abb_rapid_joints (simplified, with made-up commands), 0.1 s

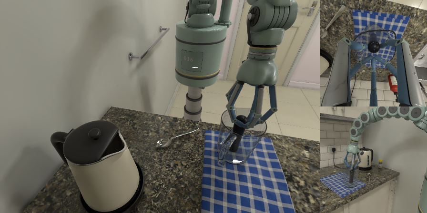R joints -25 21 -4 12 1 19 -23, 599 325 155, 21 8 -97, 53 83 18, 23, tips 0 -35 191, 36 -12 191, 5 7 183, -6 8 184, -9 -3 184. Torso joints 371. Camera 1020 280 522, -68 -39 -63, -46 89 -5
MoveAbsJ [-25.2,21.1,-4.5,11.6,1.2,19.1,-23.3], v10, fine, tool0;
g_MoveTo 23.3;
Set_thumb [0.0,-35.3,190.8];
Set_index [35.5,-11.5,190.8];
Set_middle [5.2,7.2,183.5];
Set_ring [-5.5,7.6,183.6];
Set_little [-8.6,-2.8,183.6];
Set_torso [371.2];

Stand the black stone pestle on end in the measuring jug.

MoveAbsJ [-25.1,21.3,-4.5,11.8,1.2,18.6,-23.2], v80, fine, tool0;
g_MoveTo 8.4;
Set_thumb [0.0,-15.4,185.1];
Set_index [7.5,0.4,181.8];
Set_middle [4.4,6.8,183.1];
Set_ring [-4.4,6.9,183.1];
Set_little [-8.2,-2.2,183.0];
